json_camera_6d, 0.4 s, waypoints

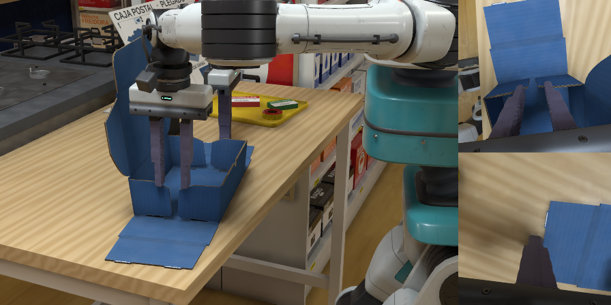R -9 -35 1523, 0 93 37, -21 36 -91, 0. L -96 46 1136, -1 93 37, -98 -9 19, 34. Base. Camera 533, -1 -93 -36
{"right": {"position": [-0.009, -0.035, 1.523], "rotation": [0.977, 0.073, -0.199, -0.212, 0.359, -0.909], "gripper": 0.000}, "left": {"position": [-0.096, 0.046, 1.136], "rotation": [-0.210, 0.356, -0.910, -0.978, -0.088, 0.191], "gripper": 0.034}, "base": [0.000, 0.000, 0.000]}

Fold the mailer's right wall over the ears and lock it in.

{"right": {"position": [-0.012, -0.030, 1.518], "rotation": [0.979, 0.070, -0.191, -0.203, 0.354, -0.913], "gripper": 0.000}, "left": {"position": [-0.098, 0.064, 1.141], "rotation": [-0.214, 0.357, -0.909, -0.977, -0.074, 0.201], "gripper": 0.038}, "base": [0.000, 0.000, 0.000]}
